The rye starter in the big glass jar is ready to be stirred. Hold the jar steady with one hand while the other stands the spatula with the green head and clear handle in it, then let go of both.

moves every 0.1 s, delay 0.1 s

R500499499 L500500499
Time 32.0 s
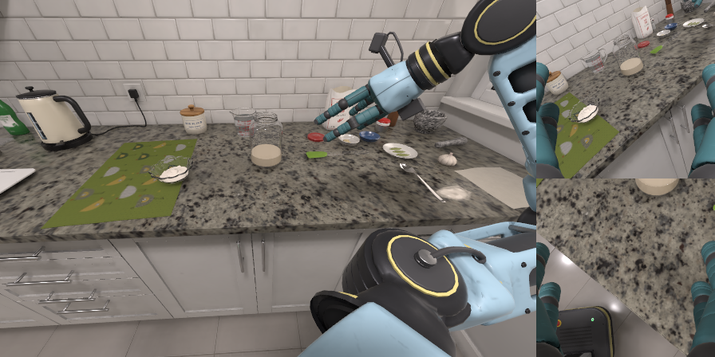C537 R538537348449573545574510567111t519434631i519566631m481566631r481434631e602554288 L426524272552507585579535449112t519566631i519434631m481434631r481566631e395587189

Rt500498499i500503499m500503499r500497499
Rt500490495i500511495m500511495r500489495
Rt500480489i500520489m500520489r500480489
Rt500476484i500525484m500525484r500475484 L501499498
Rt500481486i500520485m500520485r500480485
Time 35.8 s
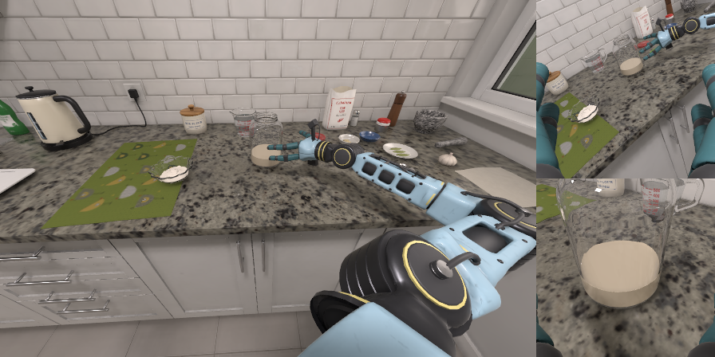C537 R514577402431521569571500571111t519418621i519581621m481581621r481418621e597568302 L426524272552507585579535449112t519566631i519434631m481434631r481566631e395587189

R487504508
R478507515e489491526
R472509519t500505503i500496503m500496503r500504503e485493531
R471508520t500507504i500489506m500489506r500511506
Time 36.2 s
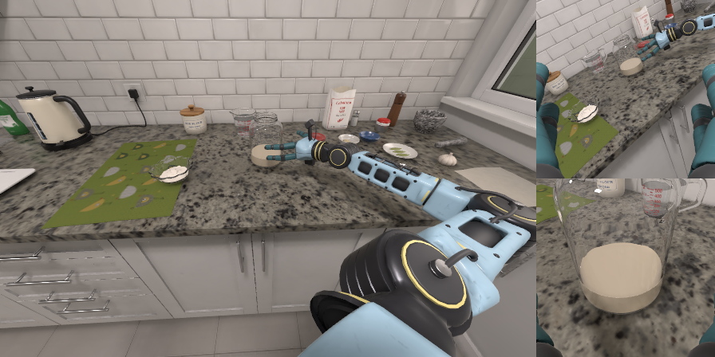C537 R510579405431521569570500571111t519418621i519581621m481581621r481418621e595566308 L426524272552507585579535449112t519566631i519434631m481434631r481566631e395587189

R474506519t500504502i500497502m500497502r500503502
R478504517t500510505i500482508m500482508r500518508
R481502516t500499500i500502499m500502499r500498499
R483501515
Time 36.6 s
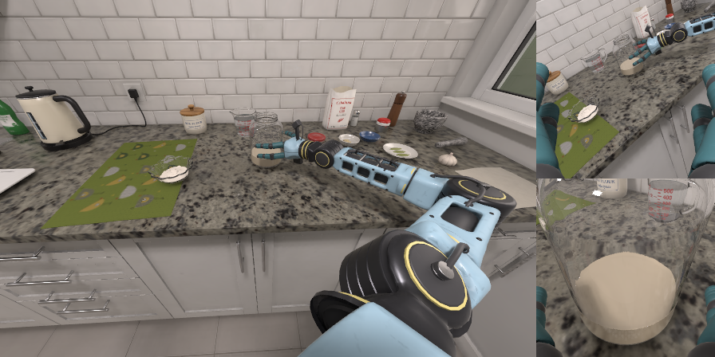C537 R502581411430521569570500571111t519426626i519571627m481571627r481429627e590564316 L426524272552507585579535449112t519566631i519434631m481434631r481566631e395587189

R485501513i500508496m500508496r500492496
R490500509
R495499505
hold
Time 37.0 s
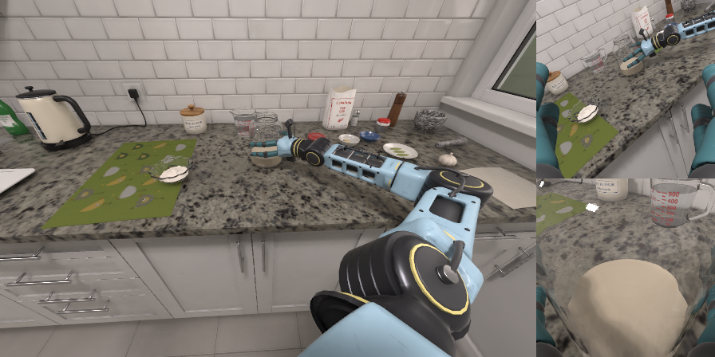C537 R498582415431521569570500571111t519422624i519577625m481577625r481423624e587564320 L426524272552507585579535449112t519566631i519434631m481434631r481566631e395587189

hold
hold
Rt500506504i500495503m500495503r500505503
hold
Rt500506504
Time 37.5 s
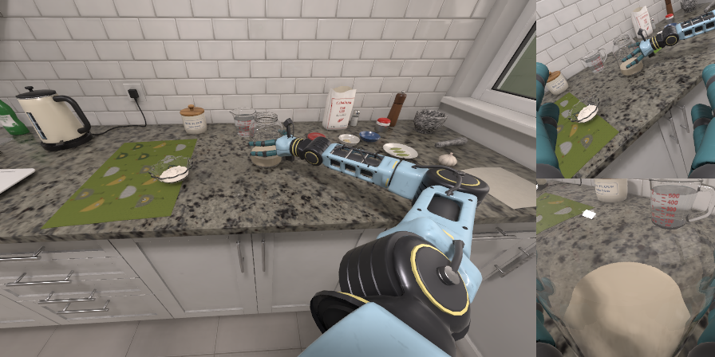C537 R497582416431521569571500571111t519425626i519575625m481575625r481424625e587563321 L426524272552507585579535449112t519566631i519434631m481434631r481566631e395587189

Rt500501500i500499501m500496503r500504503
Ri500501500m500496503r500504503
Rm500496503r500504503
Rm500499500r500506503
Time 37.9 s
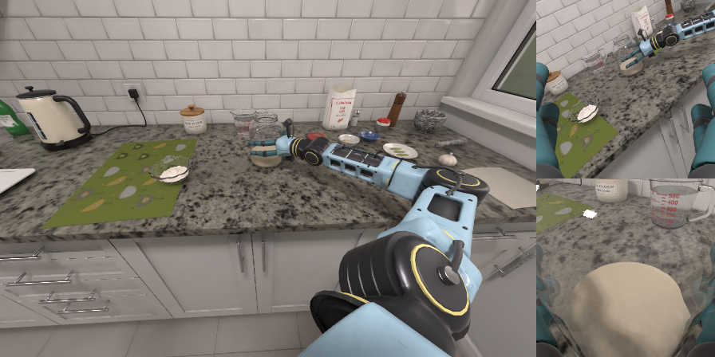C537 R498582416431521569571500571111t519427627i519575626m481571628r481429629e587564321 L426524272552507585579535449112t519566631i519434631m481434631r481566631e395587189

Rt500506503i500489505m500490504r500510504
Rt500519506i500469509m500468507r500531507
Rt500532507i500449507m500447505r500552504
Rt500535507i500445505m500442503r500559502
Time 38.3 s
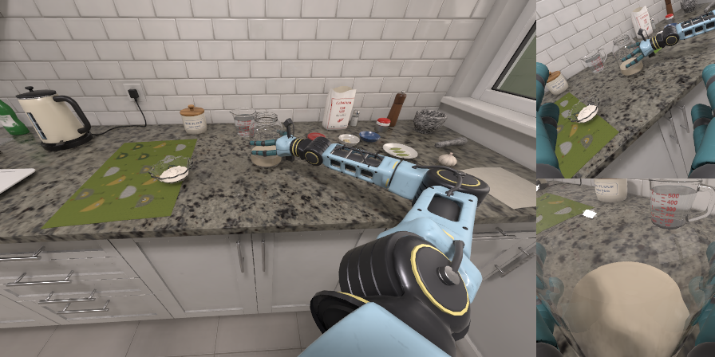C537 R498582416431521569571500571111t519431628i519570628m481568630r481433630e587564321 L426524272552507585579535449112t519566631i519434631m481434631r481566631e395587189

Rt500533506i500446504m500442502r500558501
Rr500557501
hold
hold
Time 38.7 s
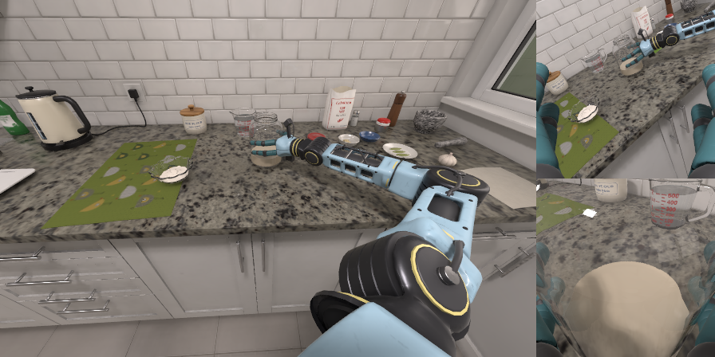C537 R498582416431521569571500571111t518432629i519570628m481567630r481434630e587564321 L426524272552507585579535449112t519566631i519434631m481434631r481566631e395587189

R499490499
R498481497500499500500
R491473489501496500500
R482469476501493500500
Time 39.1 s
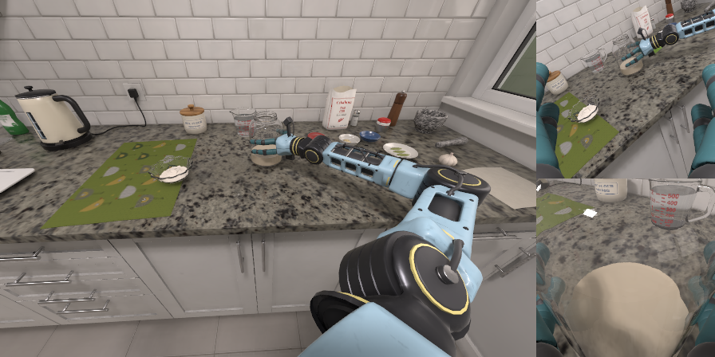C537 R497579415430521568570500571111t518432629i519570628m481567630r481434630e587563319 L426524272552508585579535449112t519566631i519434631m481434631r481566631e395587188

R472472460501488500500
R462479449501485500500
R456487443501482500500e499500501
R452492441501480501500e496502504
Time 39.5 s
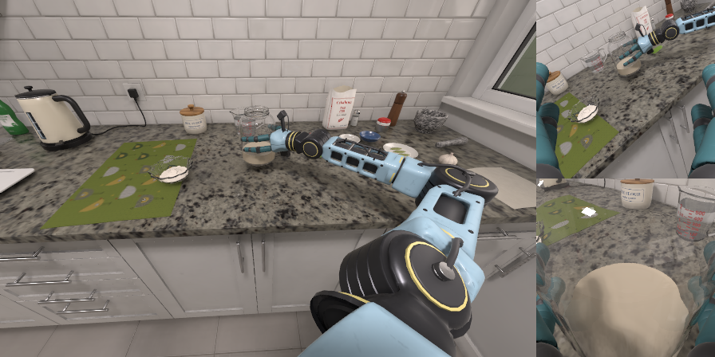C537 R487573402422521559560500580111t518432629i519569628m481567630r481434630e588562319 L426524272552507585579535449112t519566631i519434631m481434631r481566631e395587188

R451494439500480501500
R450495438500479501500
R450496437500480500500
R450498437501479500500
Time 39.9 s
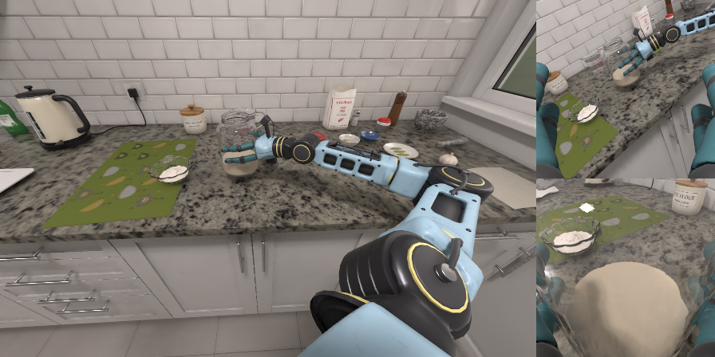C537 R472573384411521541542500591111t518432629i519569628m481567630r481434630e586561321 L426524272552507585579535449112t519566631i519434631m481434631r481566631e395587188

R451499437501480500500
R452501439500480501500
R458504446500482501500
R465508455500485501500
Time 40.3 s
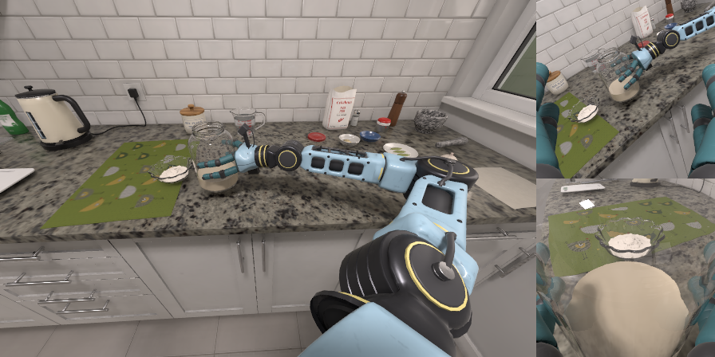C537 R458574367405521522522500597111t518432629i519569628m481567630r481434630e582559326 L426524272552507585579535449112t519566631i519434631m481434631r481566631e395587188

R478514469
R488518482i500448505r500558501
R496519491500498500500
R499515495
